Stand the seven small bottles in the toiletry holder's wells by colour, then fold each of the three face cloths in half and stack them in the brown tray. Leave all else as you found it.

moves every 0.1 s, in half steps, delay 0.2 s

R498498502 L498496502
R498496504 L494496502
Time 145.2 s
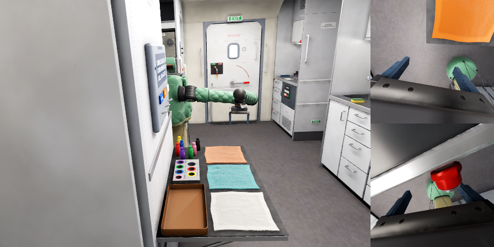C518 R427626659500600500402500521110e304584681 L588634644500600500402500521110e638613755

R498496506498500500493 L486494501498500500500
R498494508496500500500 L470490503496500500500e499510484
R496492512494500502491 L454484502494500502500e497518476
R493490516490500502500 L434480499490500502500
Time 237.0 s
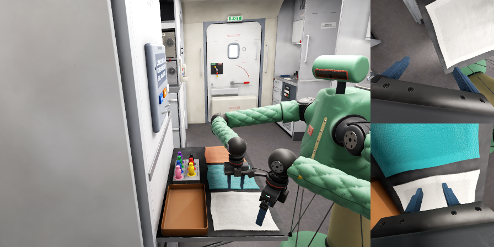C518 R551663490500600500600500497049e551616616 L561643420485598512565501576110e667605334

L470530561496554496500e405552518
L470526559494554498500e405542520
L472524553494550498500e413530519
L476520547494546498500e425522515
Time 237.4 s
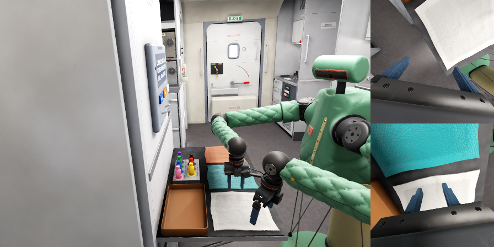C518 R551663490500600500600500497049e551616616 L558647425488598513577501564110e660609335

L480516539494540498500e435512513
L485512531494532498500e448506510
L491508520496522500500e464500509
L495506514498516500500e474500507
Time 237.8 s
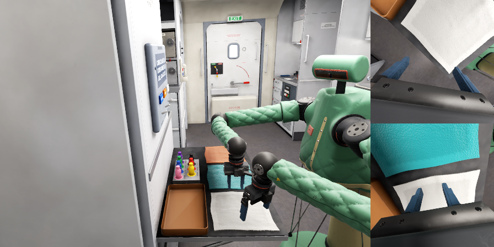C518 R551663490500600500600500497049e551616616 L555651431493599512590501544110e649611337

L498504512498514500500e476502507
L496502512496514500500e476498505
L496502510496514498500e476496505
L496502510496514498500e476496505
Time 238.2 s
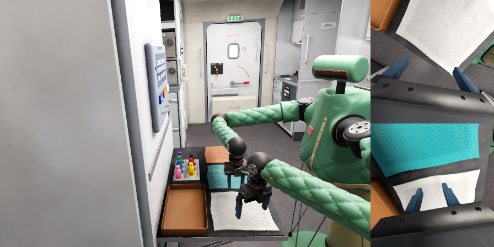C518 R551663490500600500600500497049e551616616 L553652434494599511594502533110e645609338

L496504510496514500500e478498505
L496502508498514500500e478496507
L496500508498512500500e478492507
L496500508496510500500e476494507
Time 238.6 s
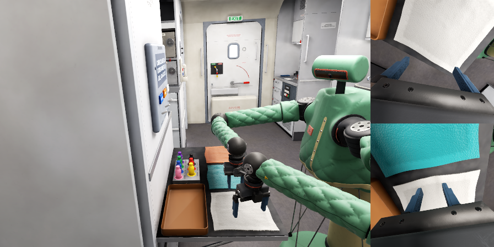C518 R551663490500600500600500497049e551616616 L552654435496600509597502524110e641607339

L496498506496510500500e478494507
L498500506496512498500
L498500506496512498500e480492505
L498500504498510500500
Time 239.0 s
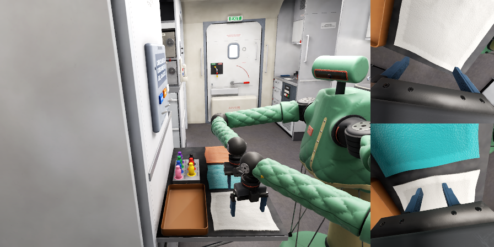C518 R551662490500600500600500497049e551616616 L551654436498600507599501516110e638605340

L498496504498508500500e484492505
L500498504496508500500e484494505
L498498504496508500500
L498500504498508500500e484490505
